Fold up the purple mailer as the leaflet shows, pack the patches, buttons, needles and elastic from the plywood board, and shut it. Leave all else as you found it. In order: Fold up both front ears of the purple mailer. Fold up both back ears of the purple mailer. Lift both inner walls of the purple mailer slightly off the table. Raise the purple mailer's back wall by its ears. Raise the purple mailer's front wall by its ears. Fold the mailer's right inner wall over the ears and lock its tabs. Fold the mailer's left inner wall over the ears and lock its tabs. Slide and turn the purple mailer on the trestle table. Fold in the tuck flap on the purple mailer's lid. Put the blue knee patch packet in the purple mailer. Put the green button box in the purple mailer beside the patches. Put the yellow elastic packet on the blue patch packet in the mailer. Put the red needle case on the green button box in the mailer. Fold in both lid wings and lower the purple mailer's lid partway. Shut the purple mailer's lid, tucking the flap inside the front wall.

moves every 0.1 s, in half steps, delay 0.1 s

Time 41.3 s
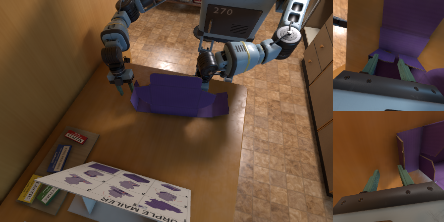C555 R454684406517597483598481490051e450622492 L540678402501599516489516402055e614612412

R548450490492500521500
R548450490493500523500
R557460488493500517500
R565470487488500508500
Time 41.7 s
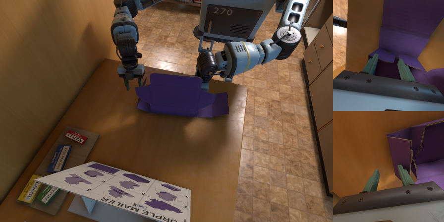C555 R463674405501598478600497491051e449619492 L540678402501599516489516402055e614613412

R566482486486500502500
R564492485483500501500
R558508486479500501500
R547522487479500501500
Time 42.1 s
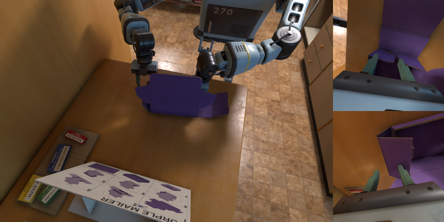C555 R478669402497594467600500491051e450620491 L540678402501599516489516402055e614613412

R529538491483500501500
R513550494485500501500
R501558497
R493564499e504514505
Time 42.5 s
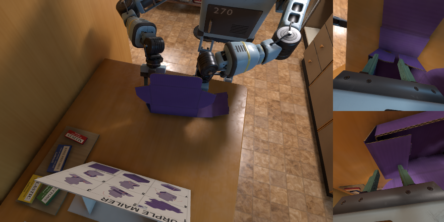C555 R485676400496588453600500490051e450625494 L540678402501599516489516402055e614612412

R489576501
R485574501
R488534499
R496510500
